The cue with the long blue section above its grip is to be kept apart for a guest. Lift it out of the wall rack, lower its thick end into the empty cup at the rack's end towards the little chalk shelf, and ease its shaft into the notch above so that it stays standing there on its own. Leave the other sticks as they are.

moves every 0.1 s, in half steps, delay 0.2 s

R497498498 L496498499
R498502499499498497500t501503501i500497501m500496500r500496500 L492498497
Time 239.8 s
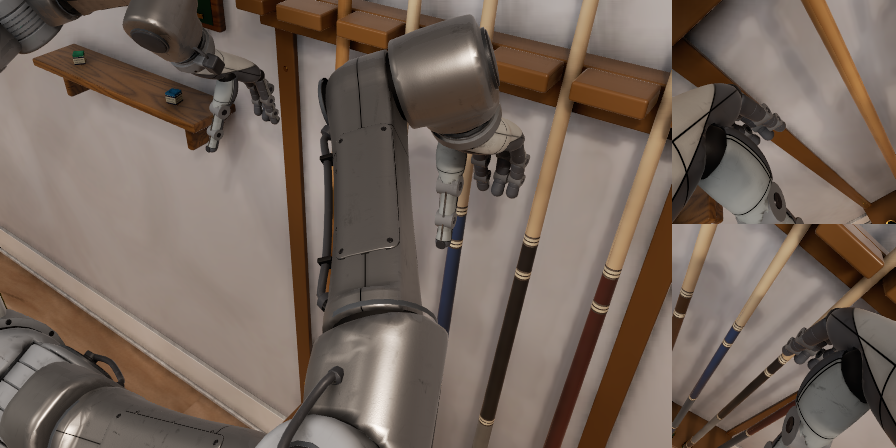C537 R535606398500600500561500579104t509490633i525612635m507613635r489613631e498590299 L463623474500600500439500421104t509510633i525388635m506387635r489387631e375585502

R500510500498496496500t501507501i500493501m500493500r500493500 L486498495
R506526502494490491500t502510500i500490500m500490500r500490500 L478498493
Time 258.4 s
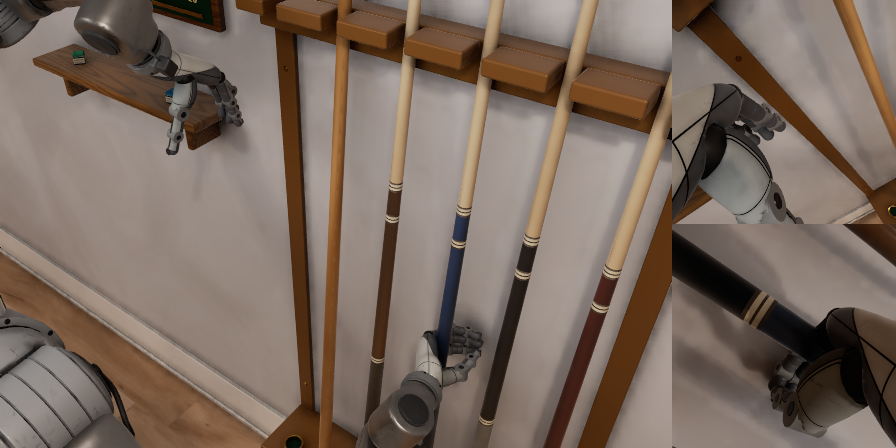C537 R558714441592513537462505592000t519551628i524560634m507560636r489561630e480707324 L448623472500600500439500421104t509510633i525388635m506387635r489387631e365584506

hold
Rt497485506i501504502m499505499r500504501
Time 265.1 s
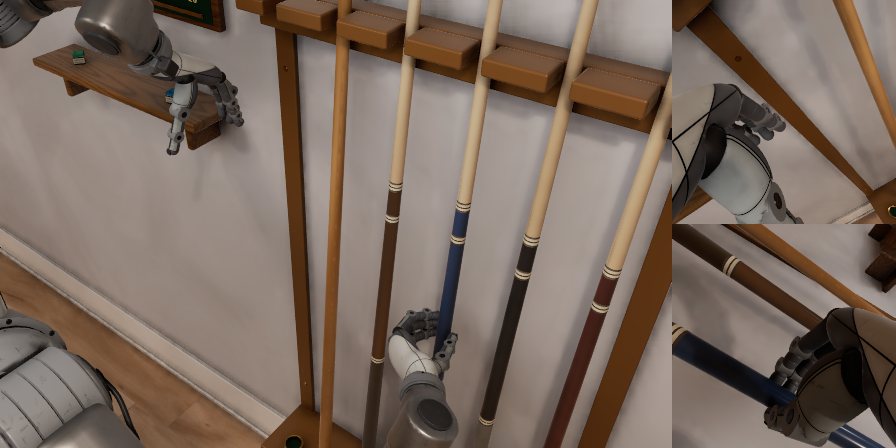C537 R541698437567515572427501568017t516533634i525567636m508566639r489567632e494682303 L448623473500600500439500421104t509510633i525388635m506387635r489387631e365584506

R495460497
R483458482
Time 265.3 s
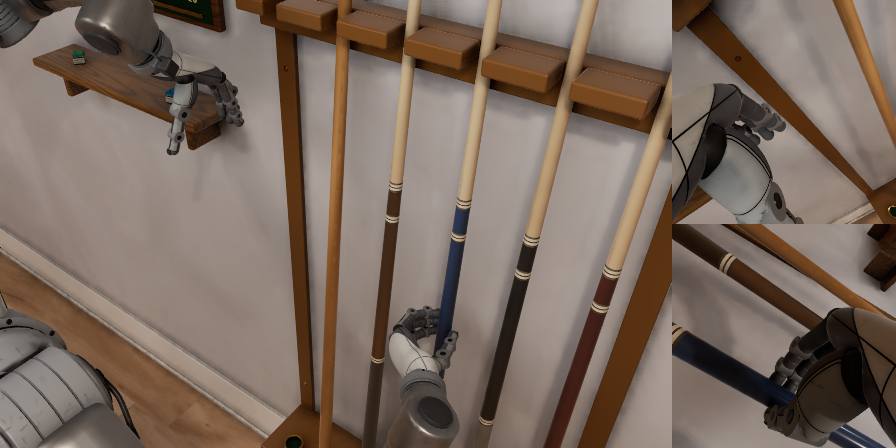C537 R541695437567515573427501568017t516533634i525567636m508566639r489567632e495680303 L449623473500600500439500421104t509510633i525388635m506387635r489387631e365584506

R467464463
R452476446
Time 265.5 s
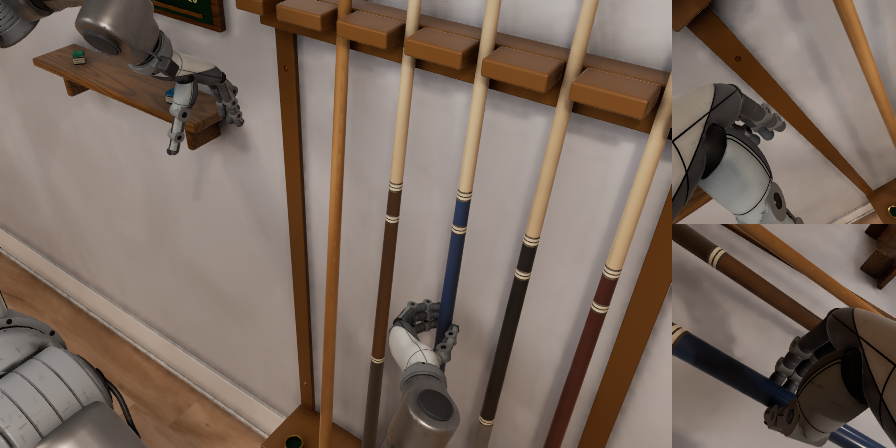C537 R540691435567515572427501568017t516533634i525567636m508566639r489567632e496677301 L449623473500600500439500421104t509510633i525388635m506387635r489387631e365584506

R441488438
R423496453
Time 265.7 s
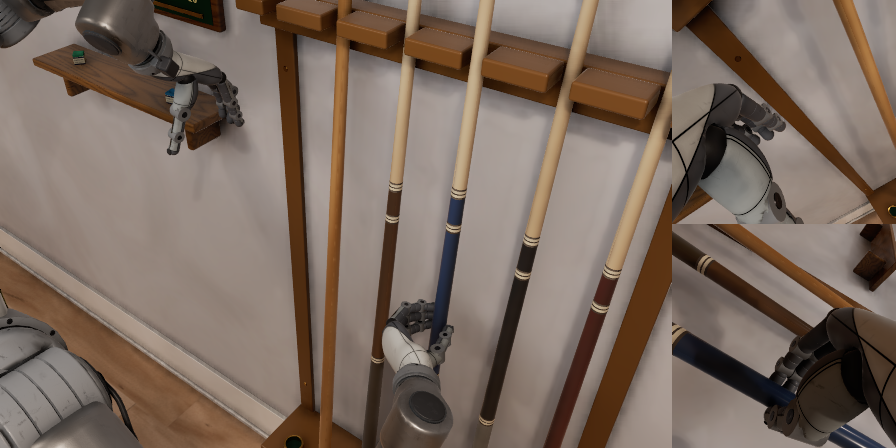C537 R533689428567515572427501568017t516533634i525567636m508566639r489567632e493675295 L448623473500600500439500421104t509510633i525388635m506387635r489387631e365584506

R411496478
R407496509
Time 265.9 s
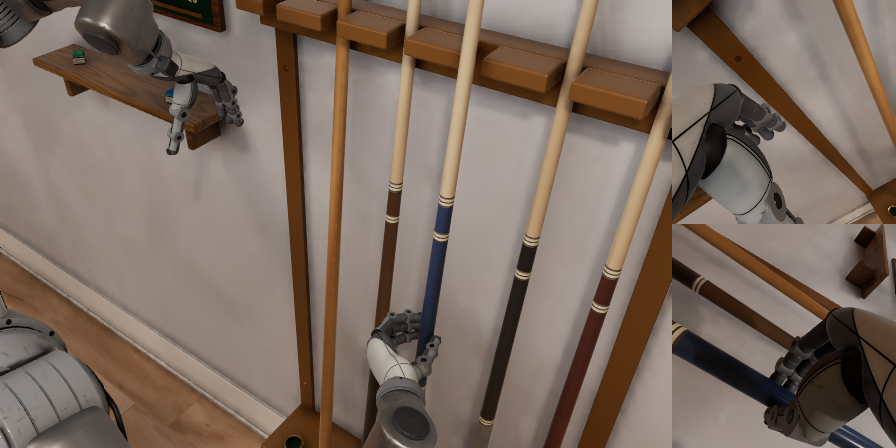C537 R525689424567515572427501568017t516533634i525567636m508566639r489566632e488675289 L448623472500600500439500421104t509510633i525388635m506387635r489387631e365584506

R407498534
R410496548
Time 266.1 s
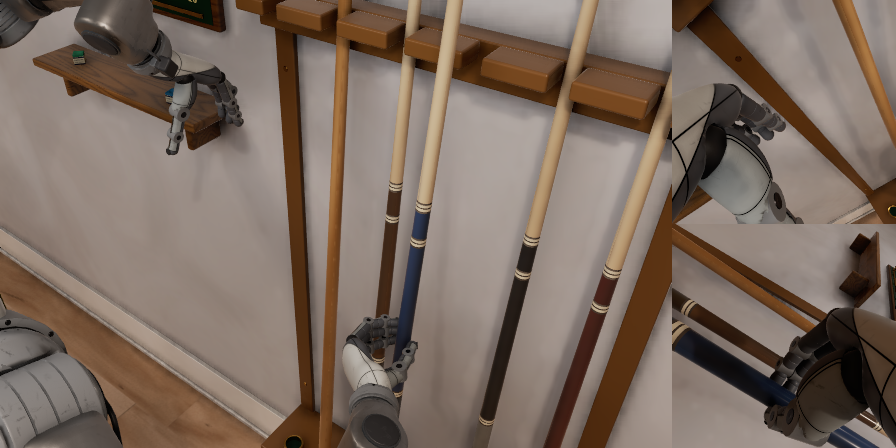C537 R518689424568515572427501568017t516533634i525567636m508566639r489566632e485677287 L448623472500600500439500421104t509510633i525388635m506387635r489387631e365584506

R413496554501498503500
R415496558
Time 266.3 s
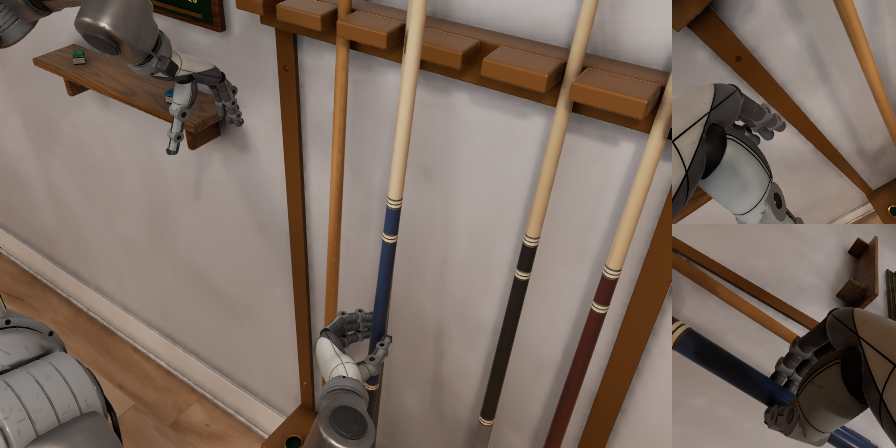C537 R508689430568515572427501569017t516533634i525567636m508566639r488566632e485681291 L448623473500600500439500421104t509510633i525388635m506387635r489387631e365584506

R416496559
R416496559
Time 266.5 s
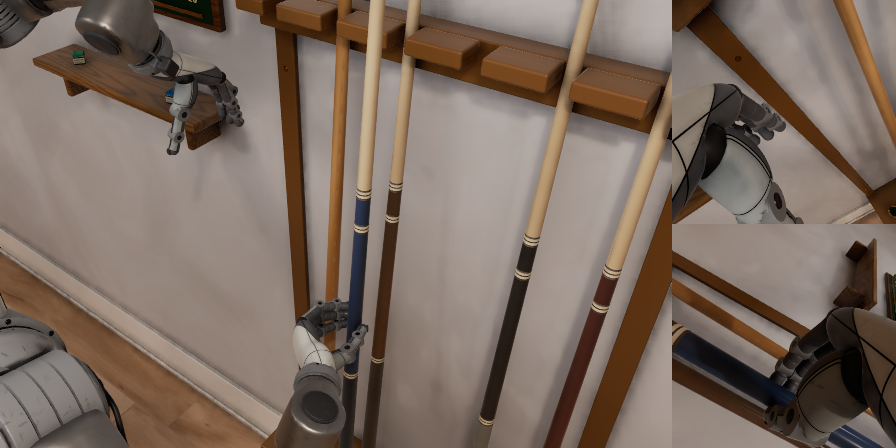C537 R499689436568515572427500568017t516533634i525567636m508566639r488566632e487685298 L449623473500600500439500421104t509510633i525388635m506387635r489387631e365584506

R416494559501498503500
R420496562
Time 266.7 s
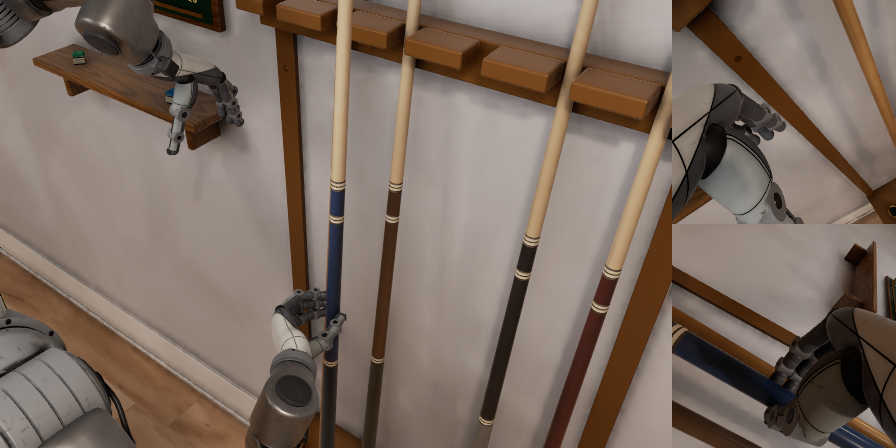C537 R491689443568515572427500568017t516533634i525567636m508566639r488566632e489690306 L448623473500600500439500421104t509510633i525388635m506387635r489387631e365584506

R423496564
R430496568499498502500
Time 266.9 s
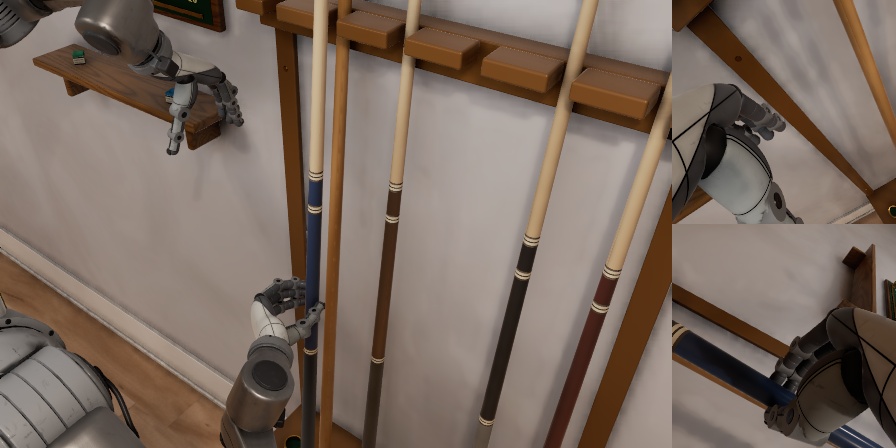C537 R482689449568515572427499569017t516533634i525567636m508566639r488566632e489696315 L448623473500600500439500421104t509510633i525388635m506387635r489387631e365584506

R439494572
R459496571
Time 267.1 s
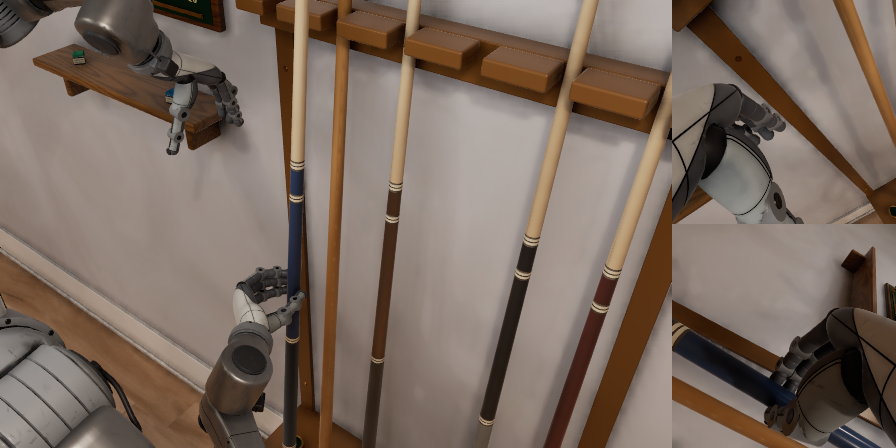C537 R475689457567516572427499568017t516533634i525567636m508566639r488566632e488701326 L448623473500600500439500421104t509510633i525388635m506387635r489387631e365584506

R478496565
R496496553
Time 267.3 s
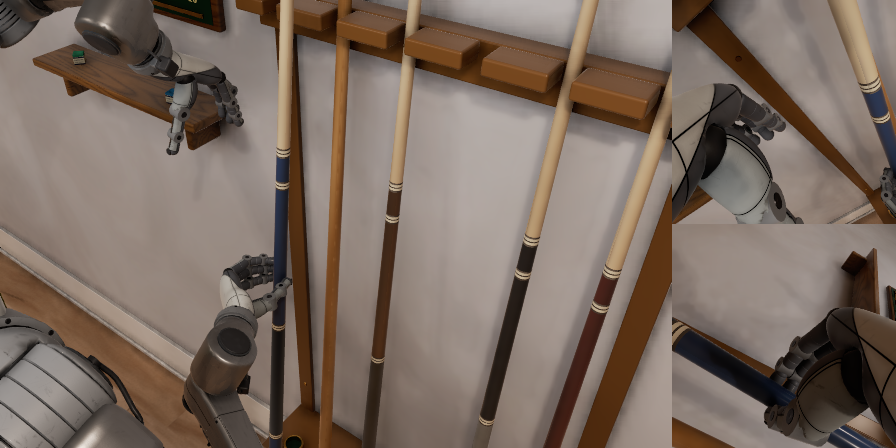C537 R470689467567516572427499568017t516533634i525567636m508566639r488566632e488704337 L448623473500600500439500421104t509510633i525388635m506387635r489387631e365584506

R508496542
R513496531502500501500
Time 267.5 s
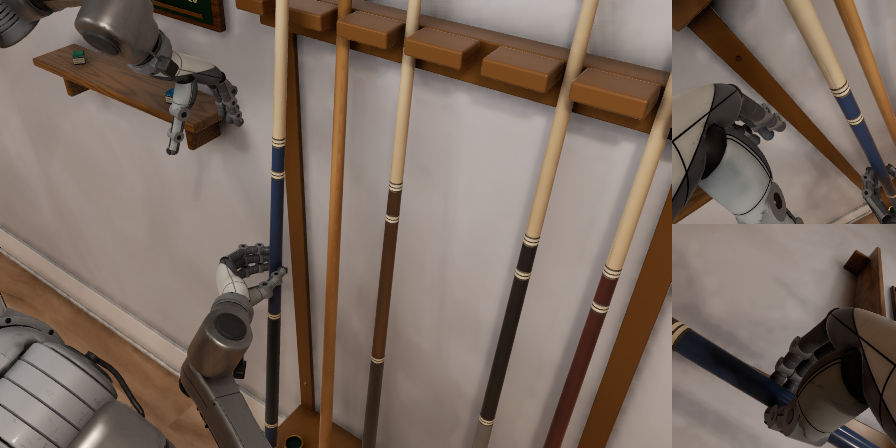C537 R470689471567516572427499568017t516533634i525567636m508566639r488566632e488705344 L448623473500600500439500421104t509510633i525388635m506387635r489387631e365584506

R515496525
R515504520
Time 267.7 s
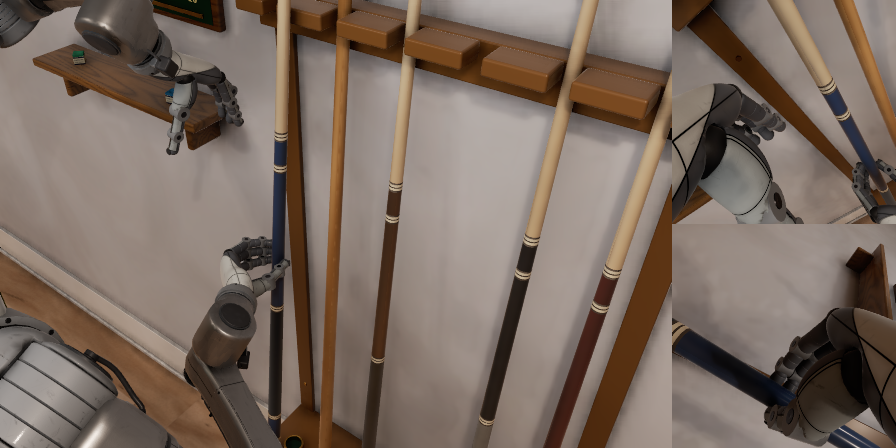C537 R472689475567516572427498568017t516533634i525567636m508566639r488566632e488704347 L448623473500600500439500421104t509510633i525388635m506387635r489387631e365584506

R512510518
R508518513
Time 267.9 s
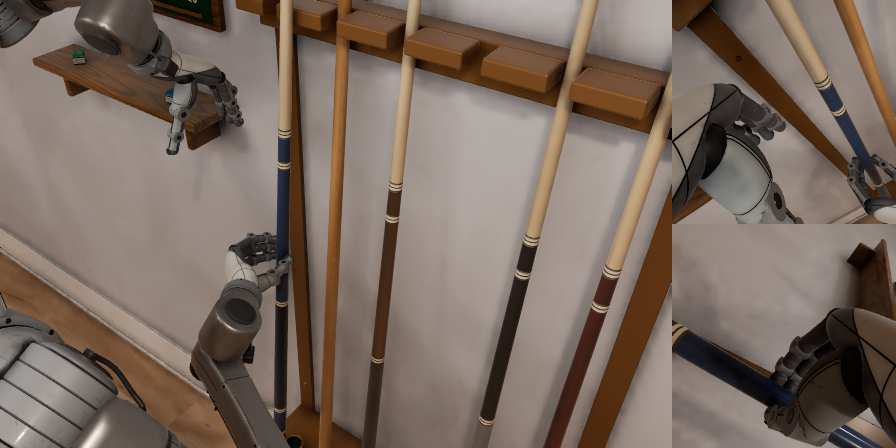C537 R473689477567516572427498568017t516533634i525567636m508566639r488566632e489704348 L448623473500600500439500421104t509510633i525388635m506387635r489387631e365584506

R504520508
R502518501
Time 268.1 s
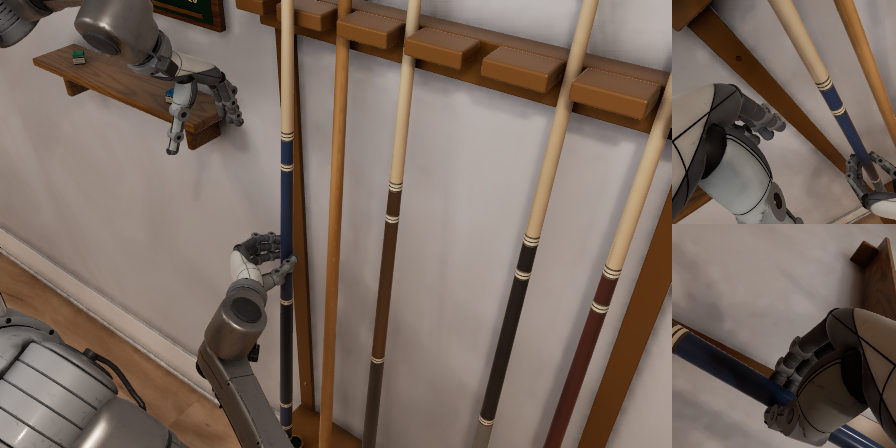C537 R475691479567516572427498568017t516533634i525567636m508566639r488566632e488705349 L448623473500600500439500421104t509510633i525388635m506387635r489387631e365584506

R500512500
R498506499
